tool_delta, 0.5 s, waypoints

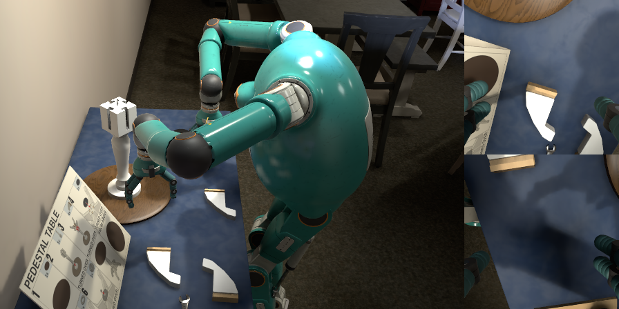R -23 927 1401, -1 100 1, -100 -1 7, 104, tips 0 -61 146, 12 59 147, -12 60 147. L -170 887 1059, 2 100 0, 95 -2 30, 104, tips 0 61 145, 12 -60 146, -12 -59 147. Base. Camera 1059, 4 56 82, 100 -7 0

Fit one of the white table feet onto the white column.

R500500500500500500501t500500500i500500500m500500500 L439556543503500564501t500501500i500500500m500500500 B500500500
